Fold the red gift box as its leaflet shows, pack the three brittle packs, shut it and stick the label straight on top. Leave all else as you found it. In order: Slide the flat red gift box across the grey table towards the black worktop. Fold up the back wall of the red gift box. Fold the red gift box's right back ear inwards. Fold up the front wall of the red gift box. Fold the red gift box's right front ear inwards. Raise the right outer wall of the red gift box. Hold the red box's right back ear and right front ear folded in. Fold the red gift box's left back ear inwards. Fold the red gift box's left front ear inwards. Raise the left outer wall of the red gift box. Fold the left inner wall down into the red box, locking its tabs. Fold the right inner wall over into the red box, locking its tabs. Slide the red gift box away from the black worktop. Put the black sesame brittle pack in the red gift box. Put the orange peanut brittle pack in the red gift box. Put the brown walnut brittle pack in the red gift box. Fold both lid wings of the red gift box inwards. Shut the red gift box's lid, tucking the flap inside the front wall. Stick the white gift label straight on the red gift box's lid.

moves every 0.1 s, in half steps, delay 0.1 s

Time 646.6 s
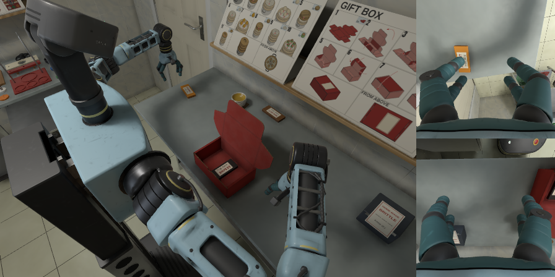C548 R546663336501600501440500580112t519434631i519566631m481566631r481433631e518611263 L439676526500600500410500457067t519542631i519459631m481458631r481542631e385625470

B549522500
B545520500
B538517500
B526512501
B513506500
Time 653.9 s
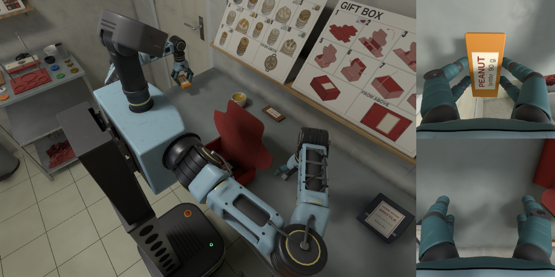C548 R559681361500600500440500580112t519434631i519566631m481566631r481433631e532628289 L449700545500600500410500457047t519530630i519468631m481468631r481531631e391642494

B500490500
B499475499
B499462499
B499457499
B500463499
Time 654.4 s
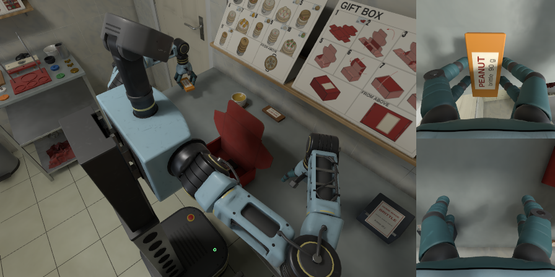C548 R566681352500600500440500580112t519434631i519566631m481566631r481433631e537627281 L455701536500600500410500457047t519530630i519468631m481468631r481531631e396642487

B500478499
hold
hold
hold
hold
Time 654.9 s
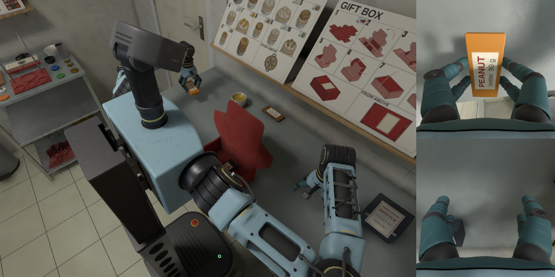C548 R570680346501600500440501580112t519434631i519566631m481566631r481433631e543628273 L460701530500600500409500458047t519530630i519468631m481468631r481531631e403642479

hold
hold
hold
hold
hold
